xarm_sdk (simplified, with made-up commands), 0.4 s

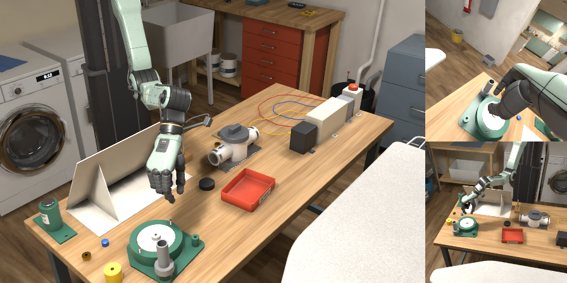R 728 -139 1061, 17 7 -98, 53 -84 3, 13, tips 20 34 148, 20 79 150, 8 53 89, -13 49 79. Base. Camera 1599 -528 1819, -73 43 -53, 51 86 -1
arm.set_servo_cartesian([727.8, -139.1, 1061.5, 178.1, -10.4, 32.6])
arm.set_gripper_position(95)
arm.move_thumb(19.5, 33.6, 148.4)
arm.move_index(20.4, 78.5, 149.9)
arm.move_middle(7.8, 52.7, 89.4)
arm.move_ring(-13.3, 48.6, 79.3)
base.move(0.0, 0.0, 0.0)

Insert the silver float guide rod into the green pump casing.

arm.set_servo_cartesian([658.8, -68.2, 1085.8, 178.8, -18.7, 24.9])
arm.set_gripper_position(91)
arm.move_thumb(19.6, 33.8, 148.8)
arm.move_index(20.8, 78.5, 150.6)
arm.move_middle(7.8, 52.7, 89.8)
arm.move_ring(-13.3, 48.6, 80.0)
